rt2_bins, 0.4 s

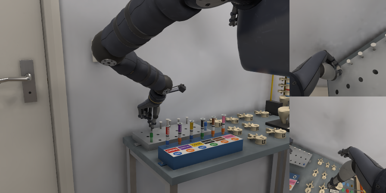R 530 -205 438, 0 0 -100, 100 0 0, 96, tips 15 -12 123, 21 106 124, 4 106 125, -13 107 122, -28 104 102. L 637 131 26, 6 2 -100, -98 -16 -6, 0, tips 15 -38 124, 16 -56 125, 7 -44 71, -9 -40 63, -21 -39 57. Camera -328 466 367, 93 -30 -21, -31 -95 -2

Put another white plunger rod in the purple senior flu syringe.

0 128 128 128 128 128 128 0 128 128 128 128 128 128 128 128 128 128 128 128 128 128 128 128 128 131 128 128 128 254 128 128 128 128 129 128 128 128 125 128 128 127 128 127 126
